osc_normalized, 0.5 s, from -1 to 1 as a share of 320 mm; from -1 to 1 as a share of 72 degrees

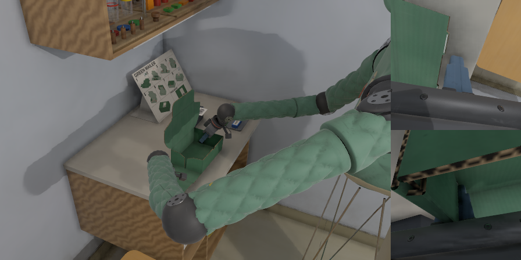R 809 -200 29, 52 9 -85, -3 100 9, 9. L 760 206 21, 0 -25 -97, -4 97 -25, 0. Base. Camera 151 1107 1048, 39 -74 -55, -88 -48 1

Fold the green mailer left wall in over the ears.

[-0.003, -0.008, -0.002, 0.000, 0.000, 0.000, 0.92, 0.002, -0.002, -0.001, 0.000, 0.000, 0.000, 1.00, 0.000, 0.000, 0.000]
